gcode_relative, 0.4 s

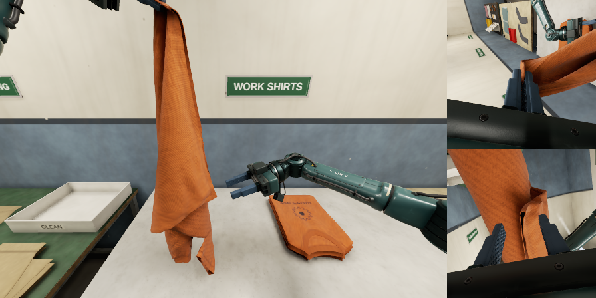R 491 -27 1194, -21 94 -26, -98 -22 1, 49. L 469 119 1617, 8 -88 -47, 30 47 -83, 3. Base. Head 0 22. Camera 122 0 1469, 93 0 -37, 0 -100 0

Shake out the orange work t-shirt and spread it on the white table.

T1 G91 G1 X-0.3 Y14.2 Z0.0 A-0.8 B-0.5 C0.6 S48.7
T2 G91 G1 X0.0 Y0.0 Z0.0 A0.0 B0.0 C0.0 S4.9
